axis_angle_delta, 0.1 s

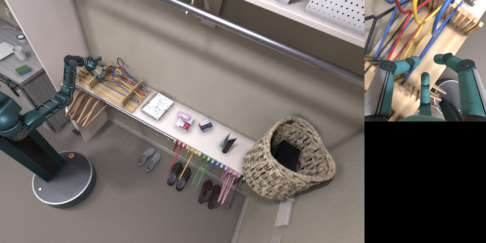R 168 631 1169, 47 30 -83, 16 -95 -25, 33, tips 0 -20 152, 24 14 153, -24 14 152. Base. Camera 1067 -148 2320, -15 53 -83, 88 46 14

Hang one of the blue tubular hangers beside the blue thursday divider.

position: 0.6 1.1 -1.4; rotation: 0.14 0.01 -0.99 1.2; gripper: 3.3; thumb: 0.0 0.0 0.0; index: 0.0 0.0 0.0; middle: 0.0 0.0 0.0
base: 0.0 0.0 0.0
